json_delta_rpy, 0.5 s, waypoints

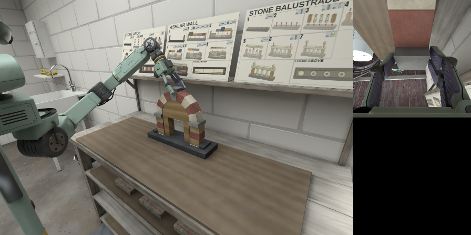R 760 -184 315, 0 -57 -82, 100 -1 0, 63. Base. Camera 125 -730 498, 70 61 -37, 64 -77 -7

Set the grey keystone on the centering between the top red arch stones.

{"arm": {"position": {"x": -12.4, "y": 26.6, "z": 38.7}}, "base": {"forward": 0.0, "left": -0.2, "turn_left": 0.0}}
